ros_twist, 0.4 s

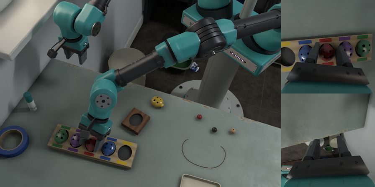R 782 -219 130, 1 0 -100, 38 -93 0, 48. L 934 69 40, 49 18 -85, 34 -94 0, 48. Camera 1141 501 963, -42 -42 -81, -75 66 4

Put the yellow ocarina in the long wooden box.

right_twist: {linear: {x: 0.000, y: 0.000, z: 0.000}, angular: {x: 0.00, y: 0.00, z: 0.00}}
right_gripper: {position: 0.048}
left_twist: {linear: {x: -0.059, y: 0.003, z: 0.071}, angular: {x: -0.08, y: 0.06, z: 0.25}}
left_gripper: {position: 0.048}
